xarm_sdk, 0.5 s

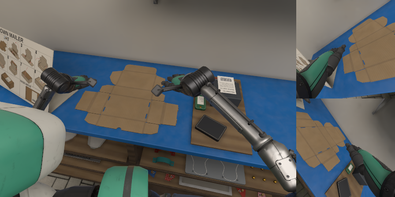R 458 -350 992, 3 -9 -100, 99 17 2, 29, tips 55 104 74, 27 144 97, 4 153 102, -17 145 98, -39 121 88. L 528 22 926, 0 0 -100, -100 0 0, 28, tips 55 -104 74, 26 -141 101, 5 -153 102, -18 -145 97, -39 -120 89. Base. Camera 0 -242 1513, 67 0 -74, 0 -100 0
right.set_servo_cartesian([457.7, -350.0, 992.4, 179.0, 5.5, 99.7])
right.set_gripper_position(259)
right.move_thumb(55.2, 104.1, 74.4)
right.move_index(26.5, 143.8, 96.9)
right.move_middle(4.5, 153.0, 102.2)
right.move_ring(-17.4, 144.7, 97.5)
right.move_little(-39.0, 120.5, 88.4)
left.set_servo_cartesian([528.4, 22.0, 926.3, -180.0, 0.0, -90.0])
left.set_gripper_position(245)
left.move_thumb(55.4, -104.0, 74.3)
left.move_index(26.1, -140.6, 100.7)
left.move_middle(4.7, -152.8, 102.2)
left.move_ring(-17.6, -144.9, 97.3)
left.move_little(-39.3, -119.9, 89.0)
base.move(0.0, 0.0, 0.0)

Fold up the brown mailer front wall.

right.set_servo_cartesian([517.6, -342.6, 962.8, 177.4, 6.3, 99.7])
right.set_gripper_position(264)
right.move_thumb(55.7, 103.3, 74.3)
right.move_index(26.5, 143.0, 96.5)
right.move_middle(4.3, 152.8, 102.3)
right.move_ring(-17.5, 144.4, 97.8)
right.move_little(-39.3, 122.3, 85.4)
left.set_servo_cartesian([528.5, 22.1, 925.9, -180.0, 0.0, -90.0])
left.set_gripper_position(244)
left.move_thumb(55.3, -104.1, 74.2)
left.move_index(26.2, -142.7, 97.5)
left.move_middle(4.8, -152.7, 102.2)
left.move_ring(-17.6, -144.5, 97.4)
left.move_little(-39.3, -122.3, 85.4)
base.move(-0.2, 0.1, 0.0)
